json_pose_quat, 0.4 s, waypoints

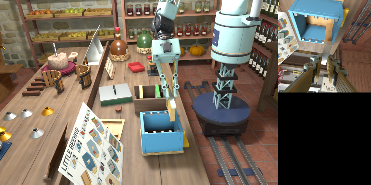R 595 870 241, -3 78 -63, -100 -4 0, 16. Base. Camera 717 1647 706, 1 -86 -50, -100 1 -4
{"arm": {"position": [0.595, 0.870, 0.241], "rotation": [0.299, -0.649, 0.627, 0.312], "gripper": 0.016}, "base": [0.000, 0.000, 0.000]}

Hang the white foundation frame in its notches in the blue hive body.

{"arm": {"position": [0.591, 0.887, 0.229], "rotation": [0.304, -0.646, 0.627, 0.312], "gripper": 0.010}, "base": [0.000, 0.001, 0.000]}
